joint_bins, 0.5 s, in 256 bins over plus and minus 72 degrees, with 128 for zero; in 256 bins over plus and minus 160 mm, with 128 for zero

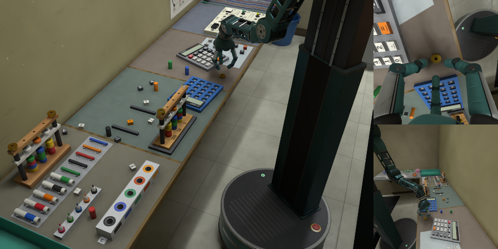R joints 92 17 62 -17 -42 -154, 46 -446 70, 0 1 -100, 33 94 1, 40, tips 0 -28 153, 25 14 152, -24 14 152. Torso joints 829. Base. Camera 998 833 1008, -39 -67 -63, -86 51 0

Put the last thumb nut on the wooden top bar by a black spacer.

128 132 106 121 146 138 70 128 128 128 128 128 128 128 128 128 128 128 128 128
